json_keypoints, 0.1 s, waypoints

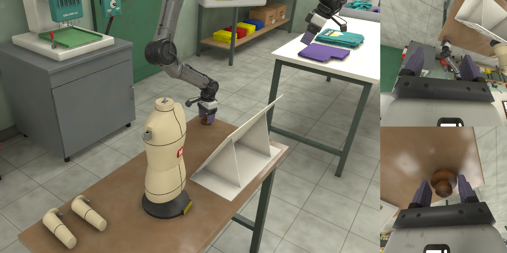R 161 -136 29, 0 0 -100, -96 -26 0, 58. L 358 204 468, -21 -27 -94, 76 -65 2, 78. Base. Camera 1520 -664 877, -81 26 -53, 29 96 3
{"right": {"points": [161.0, -136.0, 149.3, 199.0, -125.8, 29.4, 123.7, -146.3, 29.2]}, "left": {"points": [382.9, 236.5, 581.2, 395.1, 172.0, 469.4, 321.1, 236.1, 467.3]}, "base": [0.0, 0.0, 0.000]}

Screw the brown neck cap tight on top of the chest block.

{"right": {"points": [160.8, -136.2, 150.1, 181.0, -130.0, 30.2, 141.2, -140.7, 30.0]}, "left": {"points": [382.5, 236.3, 581.1, 395.4, 171.9, 469.4, 320.9, 235.4, 467.1]}, "base": [0.0, 0.1, 0.001]}
